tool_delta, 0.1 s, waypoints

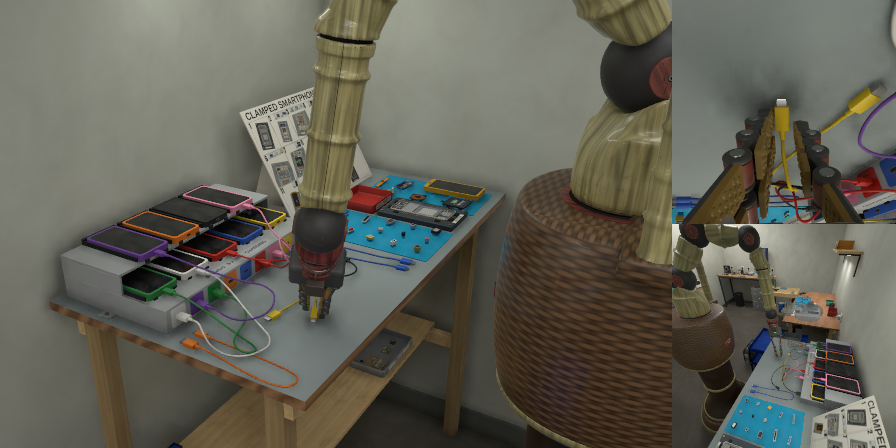R -36 630 1063, -5 82 57, -99 -10 4, 17. Base. Camera 662, 0 40 91, 100 -1 0

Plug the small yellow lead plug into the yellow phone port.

R500499499501500500483 B500500500
